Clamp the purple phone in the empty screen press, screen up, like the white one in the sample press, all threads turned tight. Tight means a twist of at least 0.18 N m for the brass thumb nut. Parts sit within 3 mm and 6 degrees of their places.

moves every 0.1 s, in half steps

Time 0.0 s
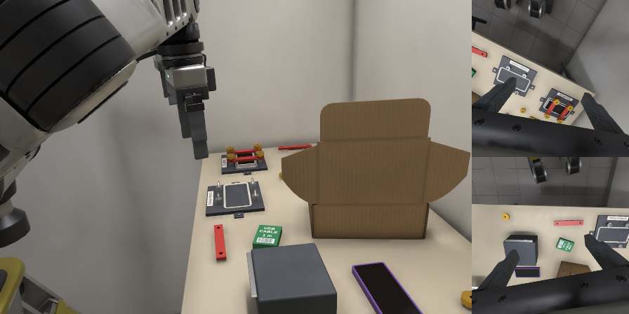C520 R478541385500600500471500596110e467499315 L453538479500600500472500596110e383490496

hold
B501500505
B504500517
B509500533
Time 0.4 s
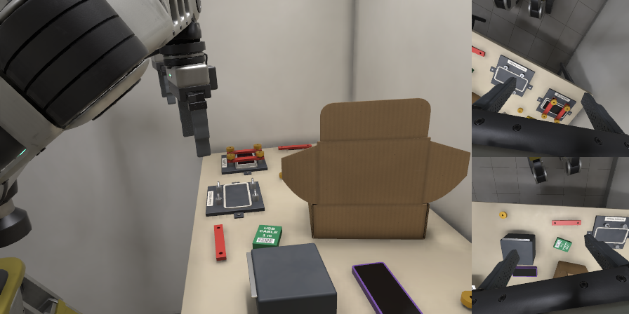C520 R479541389500600500468500595110e469499317 L450538481500600500468500595110e381490496

L499502503 B513501547
R502500503 B515501558
R499500503 B516501565
R498500501 L498498501 B517501568
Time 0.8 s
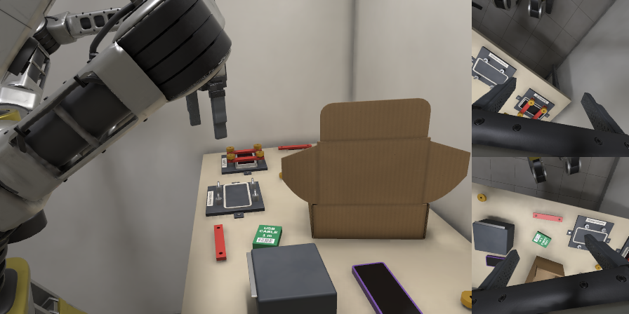C520 R482541407500600500454500589110e484499336 L440538494500600500454500589110e368490498

B517501566
B516501560
B513500550
B509500536
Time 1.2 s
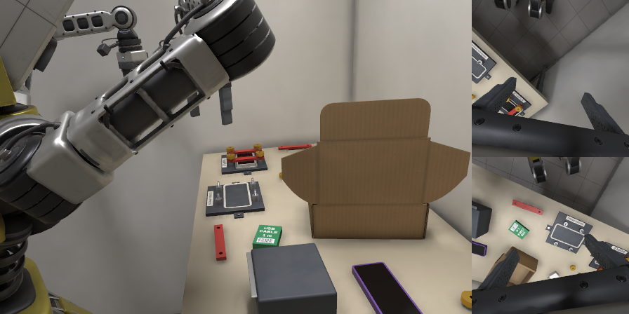C520 R482541430500600500437500578110e497499359 L423538507500600500437500578110e353490497

L501500497 B505500520
R501500497
R501500497 L502500499
hold
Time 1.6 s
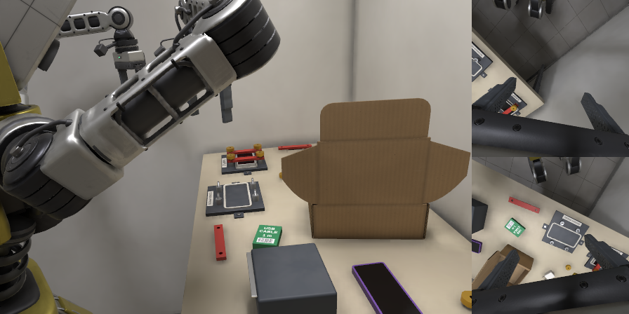C520 R482541432500600500436500577110e500499364 L422538508500600500436500577110e350490496

hold
hold
R508510479500500500475
R520520456
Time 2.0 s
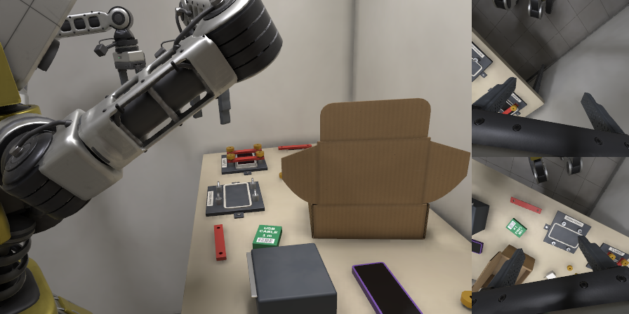C520 R483543429500600500436500577085e500500362 L421538508500600500436500577110e351490496

R532528432
R539534417
R542540406e509540402
R544542402e500544398
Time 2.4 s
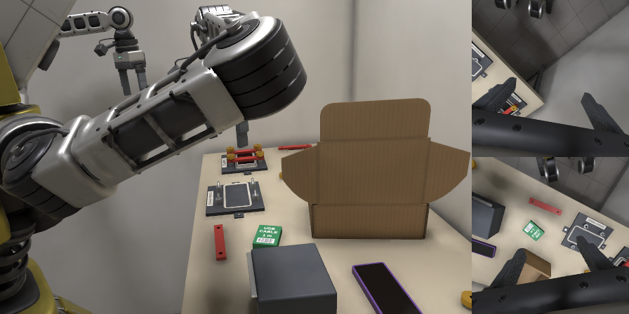C520 R492551411500600500436500577085e503508343 L422538508500600500436500577110e351490496

R545540404e492550400
R549542406498502501500e485554404
R555542412498512501500
R559542419499528498500
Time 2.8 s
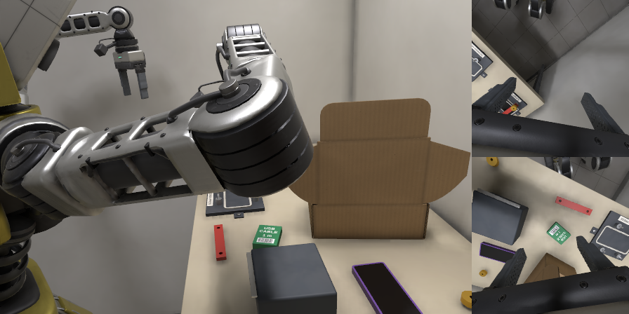C520 R503560391499600500441499581085e501519322 L422538508500600500436500577110e351490496

R565540429499560498500
R571538435500588500500
R576538444500600500500
R579538449497604499500
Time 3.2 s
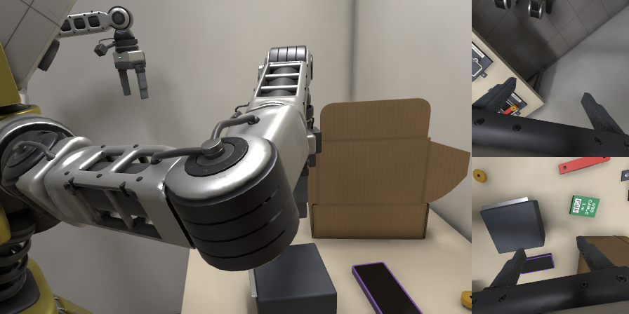C520 R519568377500600500502500600085e496528311 L421538508500600500436500577110e351490496

R582538454497604499500
R584536457499602498500
R585538459499602498500e501502502
R585540459502602499500e503496505
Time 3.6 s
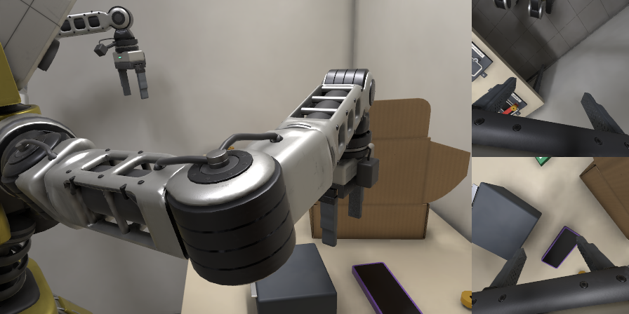C520 R538577367499600500573501569085e495531310 L422538508500600500436500577110e351490496

R580544462501600497500
R568548467499592498500
R548546479499574498500
R526538489501552497500
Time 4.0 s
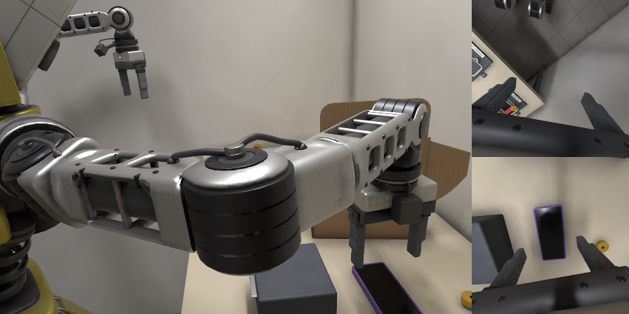C520 R550587361500600500599500513085e497531313 L422538508500600500436500577110e351490496

R511522498501526497500
hold
R501500502500500500500
hold
hold
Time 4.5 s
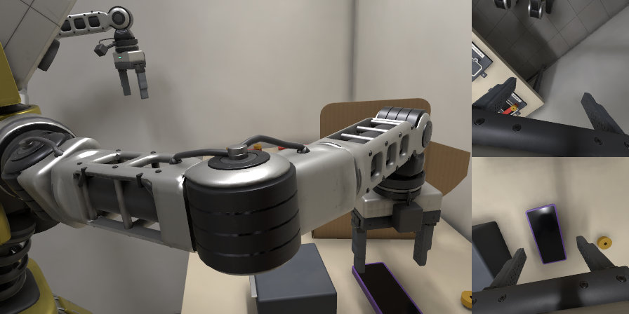C520 R551589361500600500600500506085e497531313 L422538508500600500436500577110e351490496

R496518500500498500491
R492536498
R495546496
R496546498
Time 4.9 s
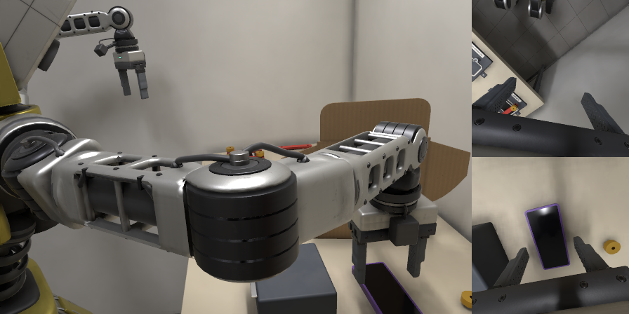C520 R550595360500600500600500506076e497533312 L422538508500600500436500577110e351490496

R497538499
R500526500
R500512500
R500504500
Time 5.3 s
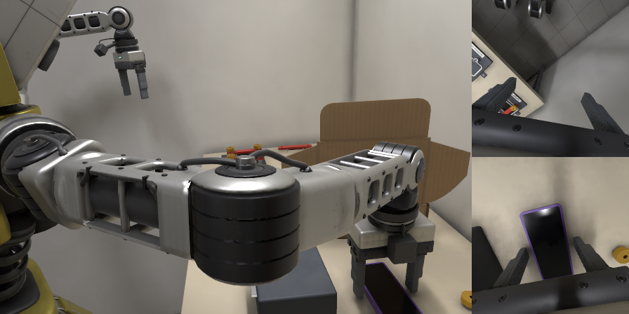C520 R550601360500600500600500506076e497534313 L422538508500600500436500577110e351490496

hold
R500500500500498500476
hold
R500500500500500500500
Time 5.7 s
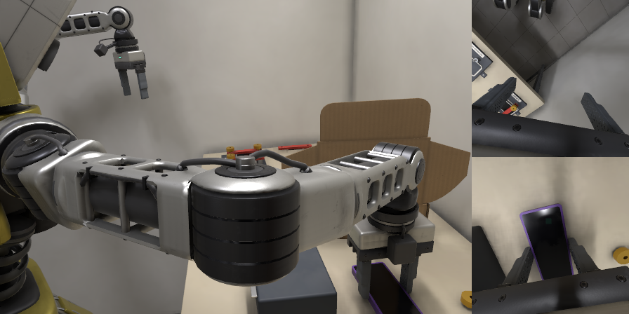C520 R550602360500600500600500507059e497534313 L421538508500600500436500577110e351490496

hold
R500500500500500500492
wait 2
R500472500
R496442500
R483416499
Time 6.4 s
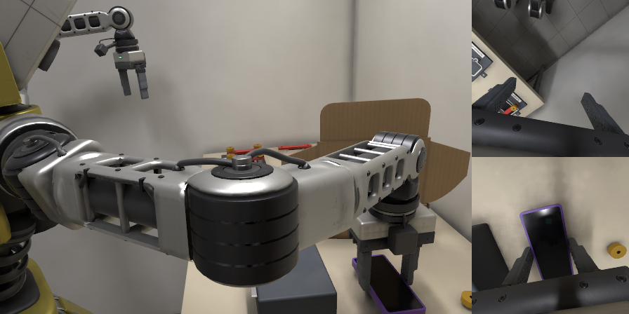C520 R550596360500600500600500507059e497533312 L422538508500600500436500577110e351490496

R466402494500502500500
R436412487
R410434481
R393462477
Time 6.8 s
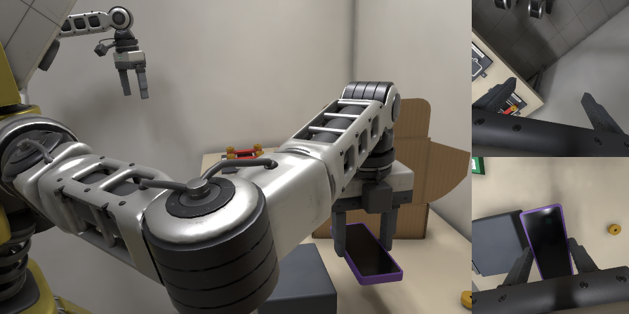C520 R537577358501600500600499506059e490534304 L422538508500600500436500577110e351490496

R384484476
R379496476e438550453
R377500477e438550458
R378502491e447536469
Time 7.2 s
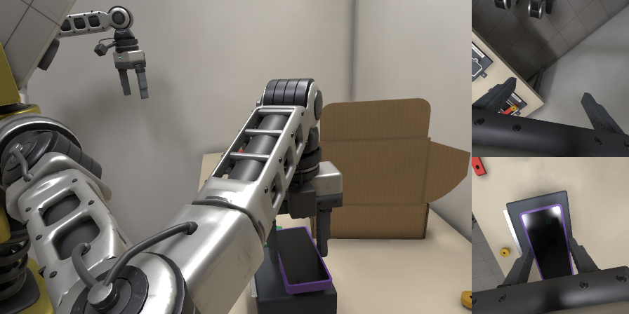C520 R511575352501600500600499506059e477544293 L422538508500600500436500577110e351489496

R382502509499502503500e460506475
R403500548
R429502584
R462502608
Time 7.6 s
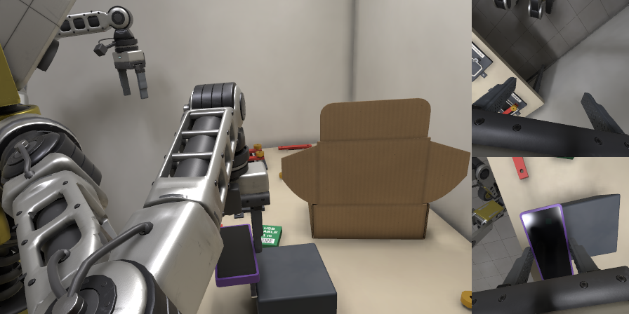C520 R490575361501600499600499505059e478541293 L421538508500600500436500577110e351490496

R488500621
R500500626501502502500
R503502626
R504502625e567452625
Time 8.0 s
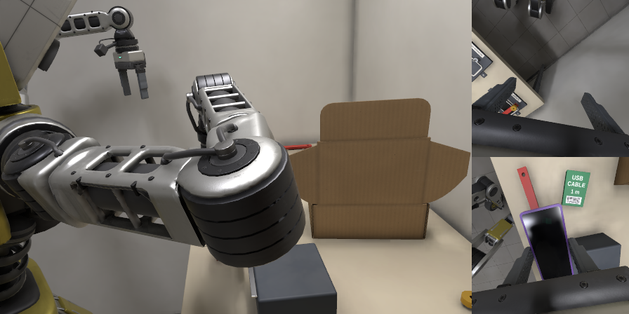C520 R489575387500600499600500505059e499528317 L422538508500600500436500577110e351490496

R505502627e551458630
R505500627e537466629
R504500628e525478629
R504502628e514486626
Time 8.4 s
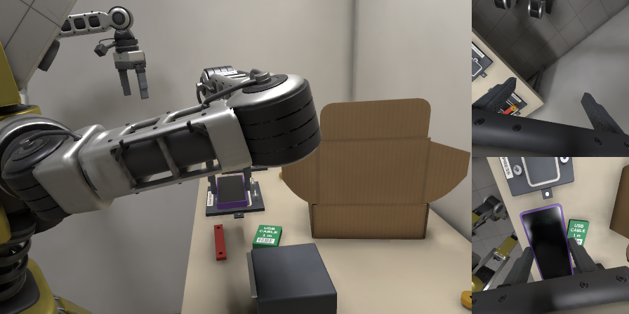C520 R490575411500600499600500505059e508521345 L422538508500600500436500577110e351490496

R505504627503502501500e502488622
R504508625
R503516624
R504536609
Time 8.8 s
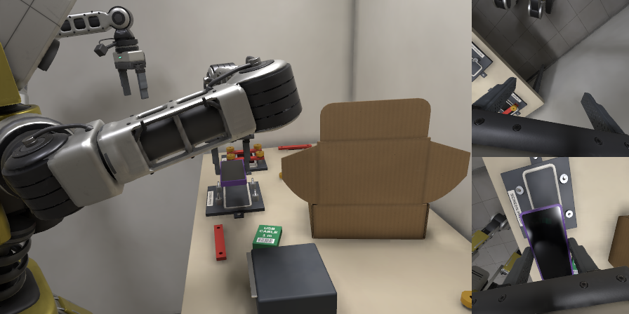C520 R491577440500600499600500504059e507520370 L422538508500600500436500577110e351490496

R503554589
R501558557
R500550528
R501530509
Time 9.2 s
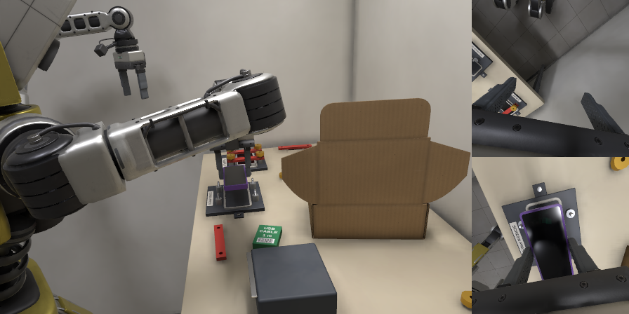C520 R492588453500600500600500504059e504526383 L422538508500600500436500577110e351490496

R501512502
hold
hold
R498516501
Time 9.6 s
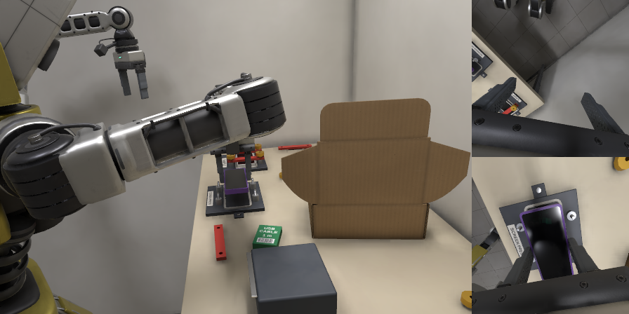C520 R492589454500600500600500504059e504527383 L422538508500600500436500577110e351490496

R500534500
R500538500
R501532502
R500524500
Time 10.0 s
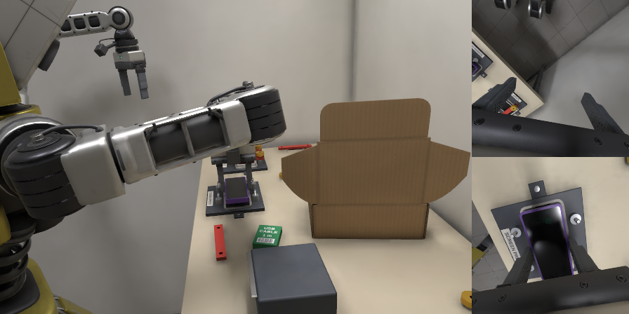C520 R492597454500600500600500504059e504530384 L422538508500600500436500577110e351490496

R500516500
R500508500
hold
R500500500
hold
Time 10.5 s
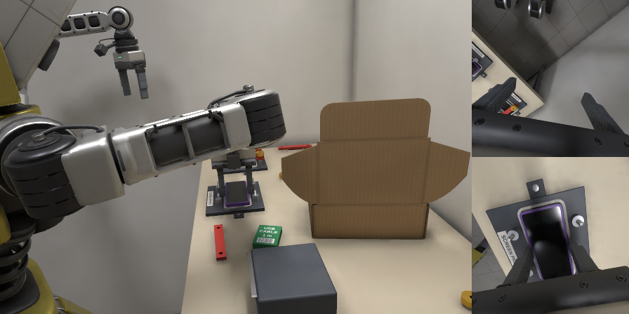C520 R492599454500600500600500504059e504531384 L422538508500600500436500577110e351490496

R500502500500500500511
hold
hold
hold
R500496500
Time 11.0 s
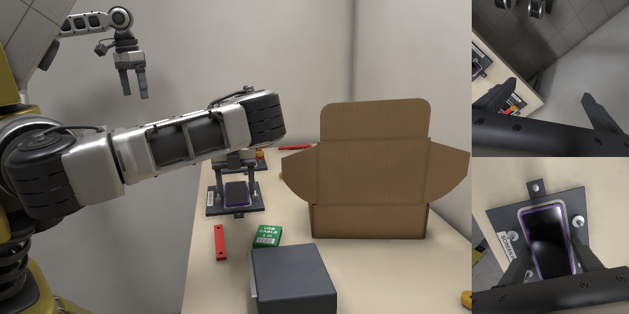C520 R492599454500600500600500504070e504532384 L422538508500600500436500577110e351490496

R500478500
R501458497
R497444488
R493442469500500500476
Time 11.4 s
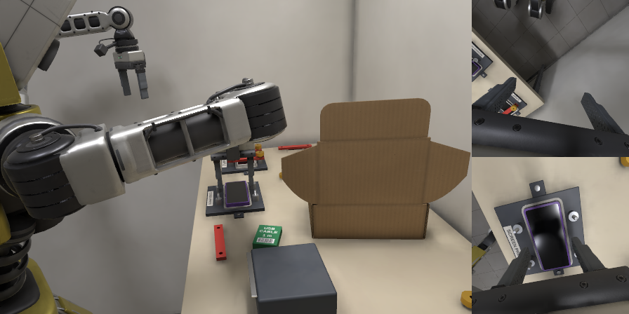C520 R491591453500600500600500504070e505528382 L422538508500600500436500577110e351490496

R487456438500498500500
R483472412500496500500e517474423
R479486398
R477496395498498501500
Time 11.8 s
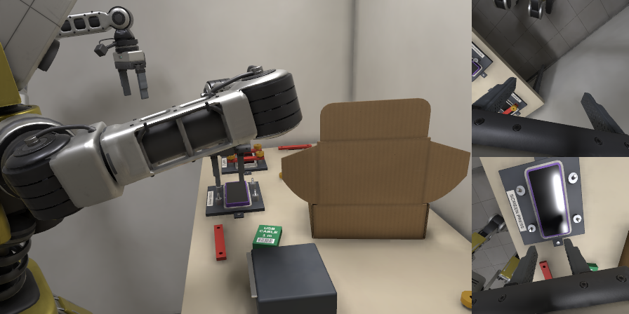C520 R488584436500600501600500506046e508523366 L422538508500600500436500577110e351490496

R479502394498496501500
R479506394498496501500
R479512401498496501500
R482520415
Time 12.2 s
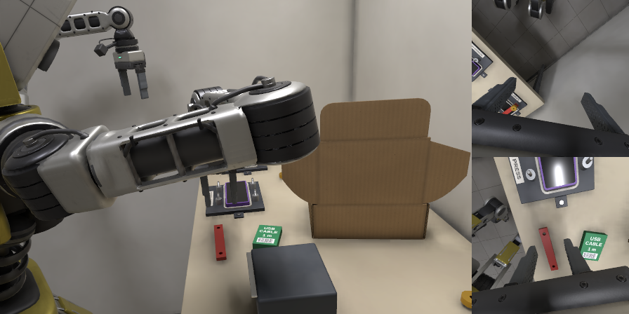C520 R483585413500600500600500508046e509524346 L422538508500600500436500577110e351490496

R489526442
R492528467498498501500
R496518486
hold
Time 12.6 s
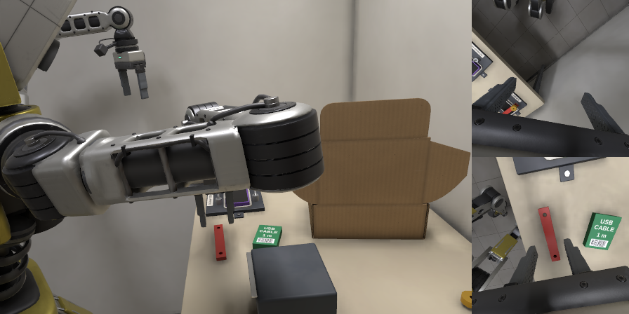C520 R482590404500600500600500510046e508528338 L422538508500600500436500577110e351490496

hold
R501518502500500500492
R499536503
R498544501e503512510
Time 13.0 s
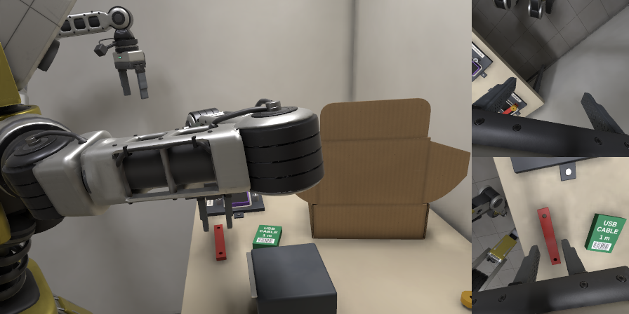C520 R482594405500600500600500510038e508529338 L421538508500600500436500577110e351490496

R500542500
R500534500
R500522500
R500510500
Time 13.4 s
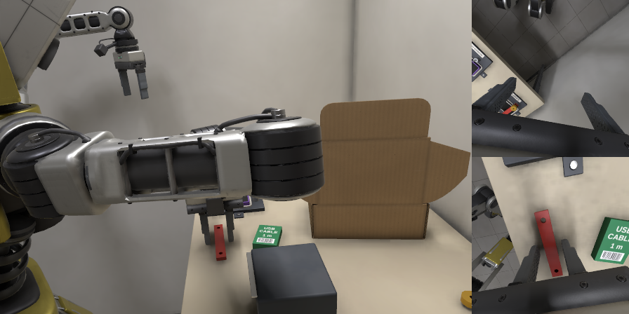C520 R482602405500600500600500510038e509532339 L422538508500600500436500577110e351489496

R500504500
hold
R500500500500500500475
hold
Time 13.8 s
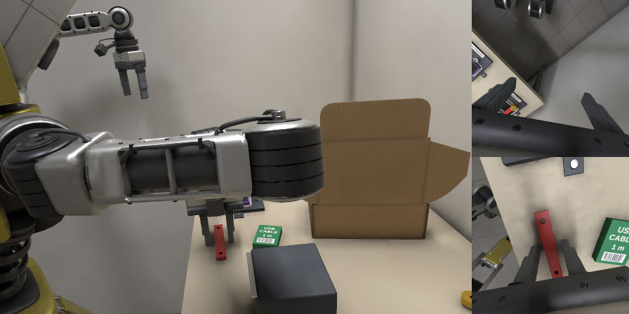C520 R482602405500600500600500510036e509532340 L422538508500600500436500577110e351489496

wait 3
R500500500500500500492
hold
hold
R500476500500490500500
R501452506500476500500
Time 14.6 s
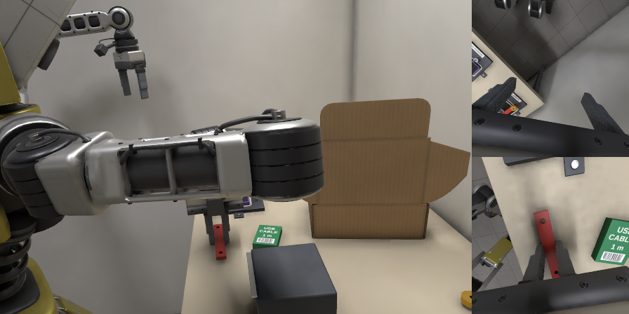C520 R482600405500600500599500512019e509531339 L422538508500600500436500577110e351489496

R507434524500450500500
R513426546500428500500
R518440570500416500500e503464561
R522462592500412500500
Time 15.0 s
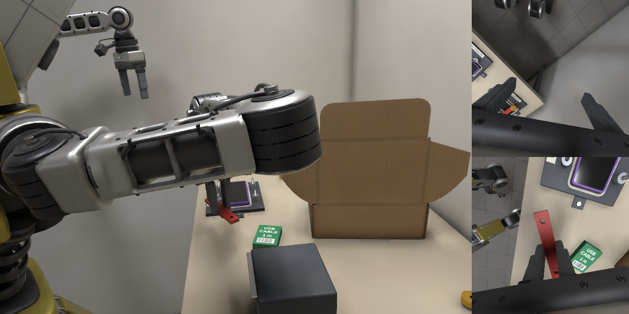C520 R484586414500600500582500557019e509524347 L421538508500600500436500577110e351490496

R526484603500410500500
R527498605500410500500
R526512599502416499500
R522520585502424499500
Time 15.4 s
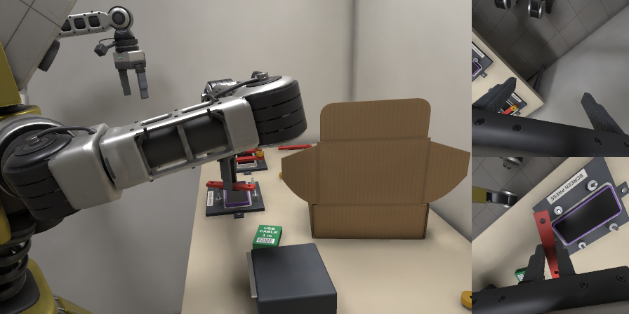C520 R490585436500600499529501596019e508525367 L422538508500600500436500577110e351490496

R516528558502440499500
R509530532502458499500
R505520513500478500500
R502508503500494500500
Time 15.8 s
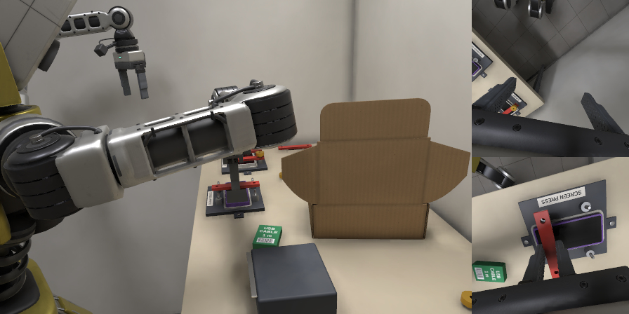C520 R492590445500600500496500600019e507529375 L422538508500600500436500577110e351490496

hold
hold
hold
hold
R500502500
